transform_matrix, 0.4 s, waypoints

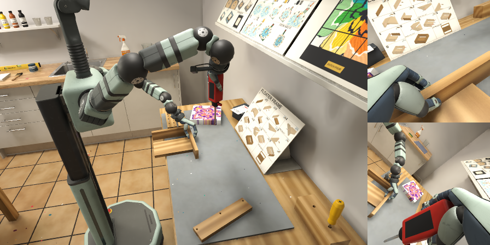R 508 -352 473, 3 14 -99, 35 93 14, 26, tips -16 17 97, 19 51 103, 6 61 105, -12 61 102. L 521 -57 52, -14 -51 -85, -97 23 2, 12, tips 11 -26 104, 14 -51 105, 3 -51 105, -12 -51 102. Base. Camera 154 -1069 816, 26 81 -53, 94 -35 -7
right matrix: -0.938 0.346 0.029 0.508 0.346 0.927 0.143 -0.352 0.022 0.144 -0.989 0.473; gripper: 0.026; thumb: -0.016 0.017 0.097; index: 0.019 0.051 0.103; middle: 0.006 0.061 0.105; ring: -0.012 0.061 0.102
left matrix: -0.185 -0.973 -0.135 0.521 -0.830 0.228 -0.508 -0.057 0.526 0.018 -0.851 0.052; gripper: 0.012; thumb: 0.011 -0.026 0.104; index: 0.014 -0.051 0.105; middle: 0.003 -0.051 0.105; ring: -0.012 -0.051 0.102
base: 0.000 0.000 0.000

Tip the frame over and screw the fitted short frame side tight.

right matrix: -0.938 0.345 0.030 0.507 0.346 0.927 0.142 -0.352 0.021 0.144 -0.989 0.474; gripper: 0.010; thumb: 0.009 0.064 0.078; index: 0.017 0.030 0.092; middle: 0.004 0.045 0.099; ring: -0.010 0.052 0.100
left matrix: -0.183 -0.973 -0.137 0.521 -0.831 0.228 -0.507 -0.056 0.525 0.021 -0.851 0.052; gripper: 0.000; thumb: 0.013 -0.045 0.096; index: 0.016 -0.040 0.100; middle: 0.003 -0.046 0.103; ring: -0.011 -0.049 0.101
